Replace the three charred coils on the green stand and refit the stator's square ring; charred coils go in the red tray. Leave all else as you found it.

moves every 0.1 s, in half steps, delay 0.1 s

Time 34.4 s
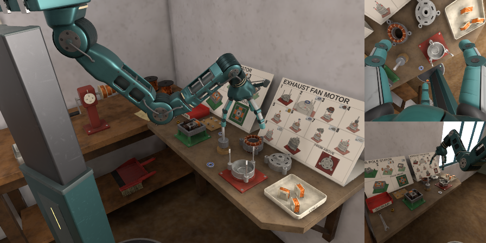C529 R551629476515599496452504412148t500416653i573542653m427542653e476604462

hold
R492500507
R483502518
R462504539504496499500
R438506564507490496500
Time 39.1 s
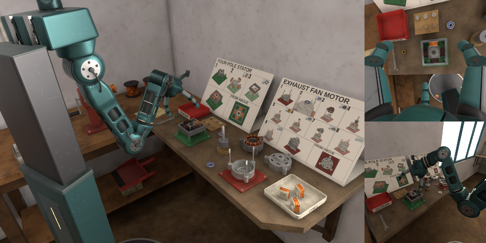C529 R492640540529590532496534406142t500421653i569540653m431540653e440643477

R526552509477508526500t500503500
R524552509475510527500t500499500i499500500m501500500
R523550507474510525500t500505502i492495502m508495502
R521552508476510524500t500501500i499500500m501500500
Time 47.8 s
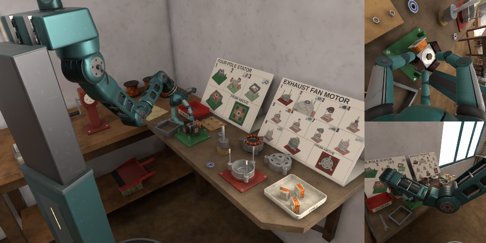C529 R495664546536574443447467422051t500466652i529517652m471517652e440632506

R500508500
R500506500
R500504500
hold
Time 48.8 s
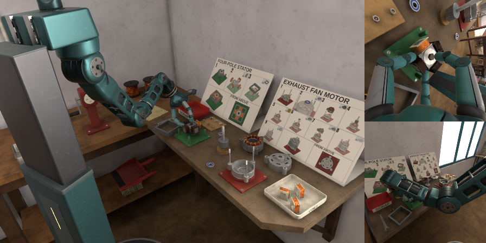C529 R495665546536574444447467422044t500470652i527515652m473515652e440632505

Rt500501500i499500500m501500500
Rt500510497i488493495m513493495
Rt500520491i477487487m524486487
Rt500524489i474485484m529483483
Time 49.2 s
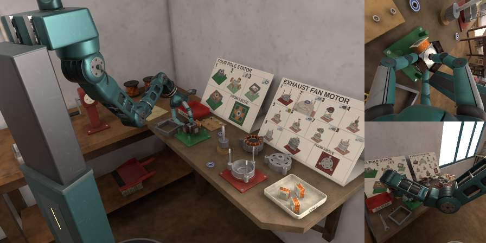C529 R495666546536574444447467422030t500474652i513508647m476514652e440632505

R495500504t500521490i486492491m526485485
R490498514t500518492i499500501m524486488
R484498524t500516493i502501502m521488489
R479498532t500515494i503502503m519488491
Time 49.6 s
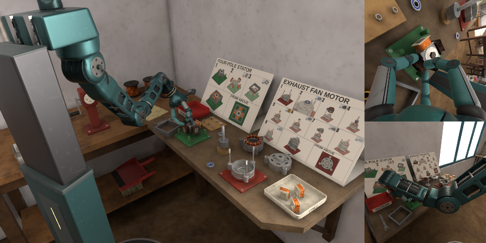C529 R494666548536574444447467422022t500474652i504503642m476514652e439631506

R481490531502498499500t500514495i504502503m518489492
R491478524504494501500t500513495m517490492
R505472530509484501500t500512495i502501501m516490493
R518476549513470500500i502501501m515491493
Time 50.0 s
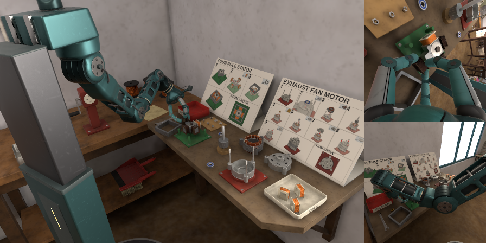C529 R492662555539576448452469418026t500474652i508505645m476514652e439629510

R526484569516452499500t500511496i502501501m514491494
R531490585516436497500i502501501m514491494
R534494594511426494500m514491494
R538496599504422492500
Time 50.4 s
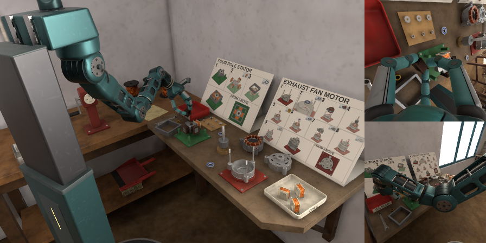C529 R498660573557579476490478403027t500473652i510506646m476514652e440628510

R540496599495426491500
R538496595487436493500
R530502583486452496500
R523508560489468497500
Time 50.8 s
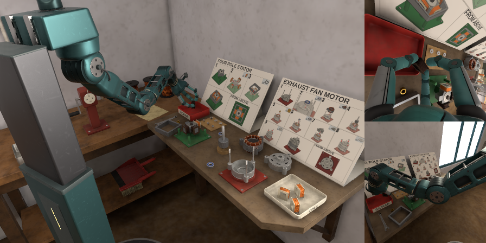C529 R506659593566575499532470410027t500473652i510506646m476514652e447619518

R513514536493480498500
R507514517497490499500
R502512506498494501500
hold
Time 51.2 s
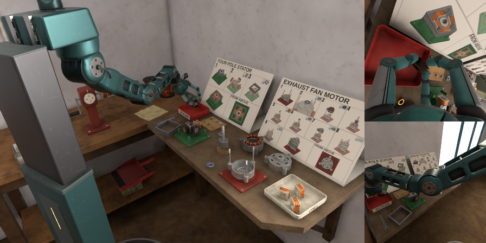C529 R508662598567574502540466415027t500473652i510506646m476514652e449614522

hold
hold
R500512500
R500524500
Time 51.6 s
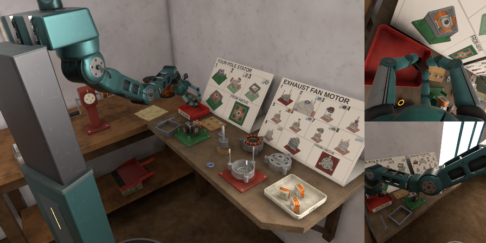C529 R508663598567575502540466415027t500473652i510506646m476514652e449614522

R500538500
R500544500
R500540500
R500528500
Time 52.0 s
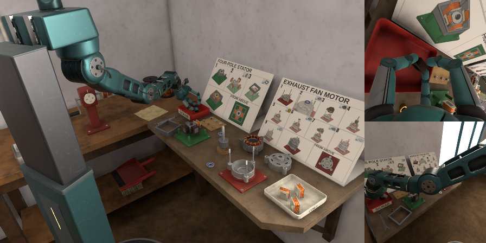C529 R508671598567574502540466415027t500473652i510506646m476514652e449613522

R500516500
R500510500
Rt500512495m514491494
Rm514491494
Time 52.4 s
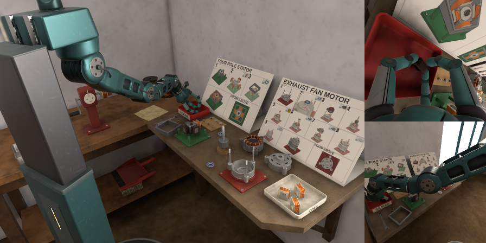C529 R508674598567574502540466415027t500474652i510506646m476514652e450612523

Rm514490494
Rm514490493
Rt500509497m511492496
Rt500503499m504497499
R500498500t500499500m499500500
R500496500t500499500i501501500
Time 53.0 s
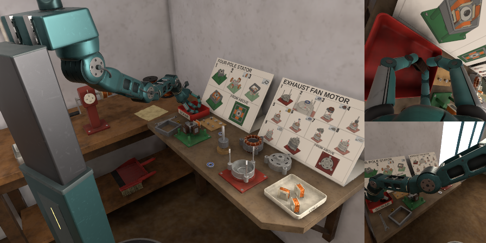C529 R508674598567575502540467415029t500472652i510506646m475515652e450612523

R500494500t500499500i502501501m499501500
R500484500t500498500i503502501m499501500
R499472498502500499500
R499456490509498503500i502501500
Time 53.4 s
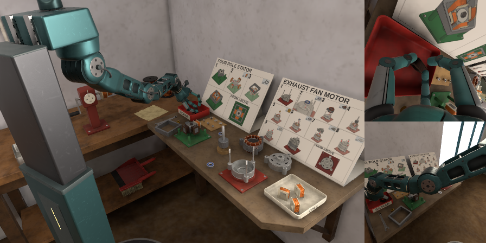C529 R508671598567574503540467415033t500470652i512507647m473516653e449613522

R500444479517494507500t500501500i502501500
R499442458524490511500t500500499i508505503
R500450439532488515500t500499500i510506504
R498460421536486520500i510506504
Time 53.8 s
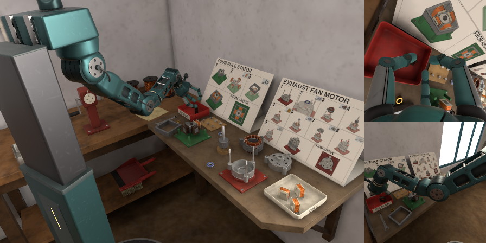C529 R508659591560577520548486413039t500470652i520511650m473516653e449627508

R496468403541482529500
R495478384544480541500i504502501
R496490373540478552500i502501501
R498498368531476564500
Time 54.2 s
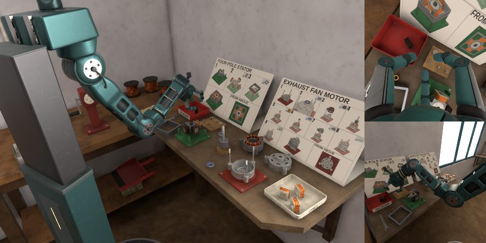C529 R506654572538579547557520421045t500469652i526515652m473516653e449636491

R499502370517476572500
R499506379506476573500
R500510393502480565500
R499514412498484553500
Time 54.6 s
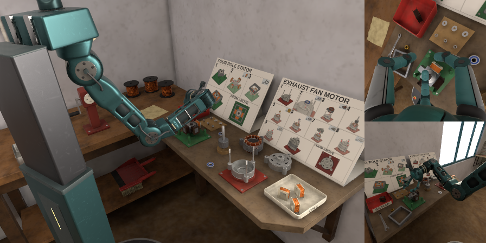C529 R504655546489580559551556434045t500469652i527515653m473516653e458637477

R498522440498488539500
R499530465498492526500
R500538485498494513500
R501536496497498505500
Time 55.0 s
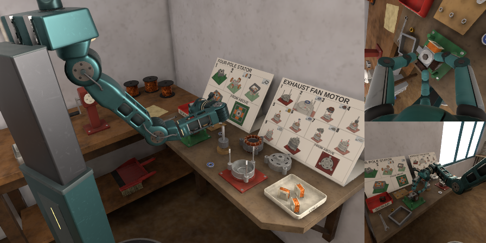C529 R502661534465574557540567438045t500469652i527515653m473516653e466633473

R500526500
R500516500
hold
hold
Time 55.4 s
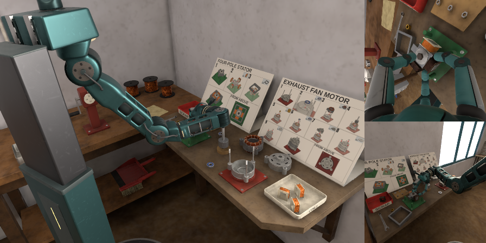C529 R502665534464574557540567437045t500469652i527515653m473516653e466633473

hold
Rt500504500i496498500m504498500
hold
Rt500504500i495497500m505497500
Rt500501500i497498499m503498499
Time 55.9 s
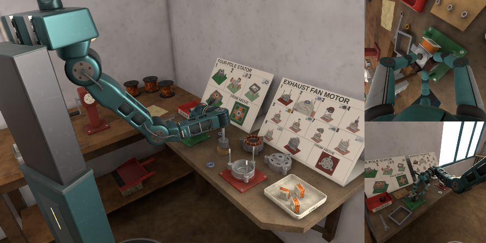C529 R502665534464575556540567437040t500473652i525514653m475515653e466633473

Rt500507497i488493495m511493495
Rt500514494i480488490m520488490
Rt500516493i476486487m524486487
Rt500510496
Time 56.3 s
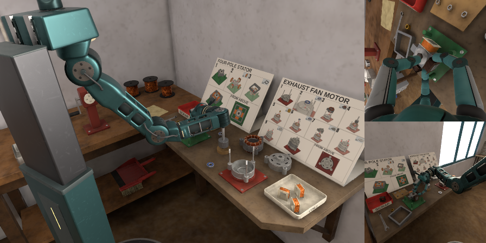C529 R502665534464575556540567437028t500486647i523513652m476514652e466633473

Rt500502499i479488489m521488489
Rt500496502i481489491m519489491
R503498497t500494502i484491492m516491492
R508498487t500495502i485491493m515491493
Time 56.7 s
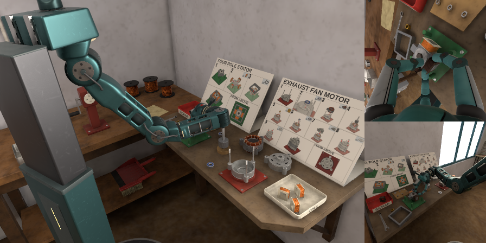C529 R503665534464575556540567437029t500486647i523513652m476514652e466633473

R514498477
R519498469t500501500i482490492m518490492
R519490469t500503499i481489491m519489491
R514470479500502500500i481489490
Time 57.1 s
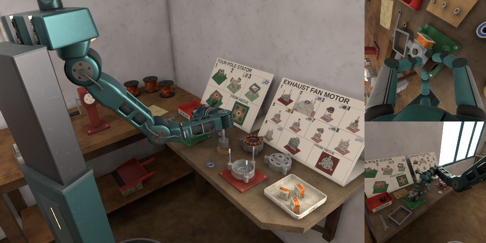C529 R506665529464574557540567437030t500485648i523513652m476514652e468632472

R504456492498504501500t500501500i482489491
R499448504497508499500t500499501i483490492m517490492
R497450524497510499500t500498501i484491493
R497462558496514499500m516491493
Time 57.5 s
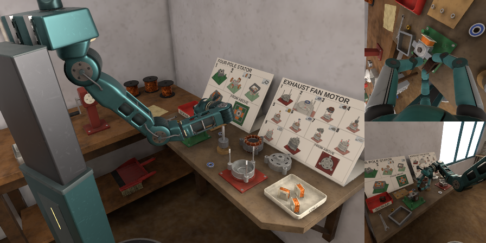C529 R507654529468575557537566434029t500485648i523513652m476514652e468632471

R497480589496520499500t500498500i485491493m515491493
R496492613497526499500i485492493
R495498623497532499500
R494500628497536499500t500502499i482490491m518490491
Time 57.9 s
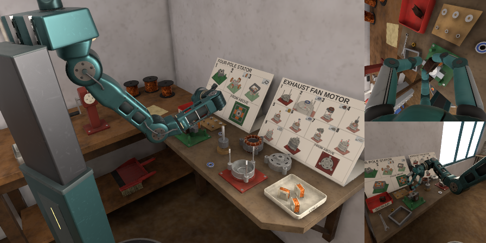C529 R507651548477577559527564428030t500484648i523513652m476514652e466633477

R494500628499536498500t500504499i480488490m520488490
R494500626501538497500t500504499m521488490
R496500627503538497500t500502499m520488490
R496500627503536497500t500499500i482489491m518489491
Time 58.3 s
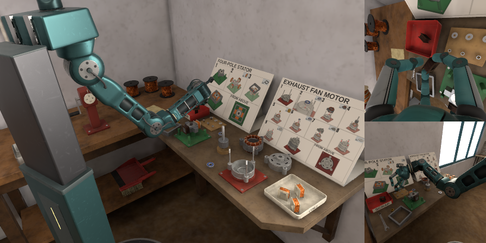C529 R506652578495578562505563422027t500487647i523513652m476514652e459632489

R496500625505534496500t500497501i483490492m517490492
R494502621506532498500i484491493m516491493
R496506608506526498500t500498501i484491492
R498514578506518498500t500500501i483490492m517490492
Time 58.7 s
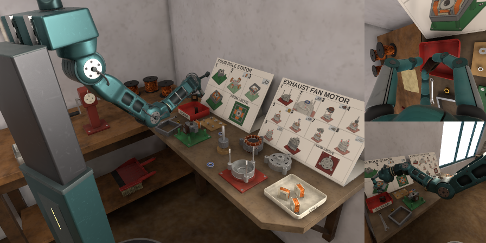C529 R506652604509576564489565425030t500485647i523513652m476514652e456627503

R498528547504512499500t500501500m518490492
R500540519502510499500
R499542504502508499500t500500499m517490492
R500532500t500499500i484491493m516491493
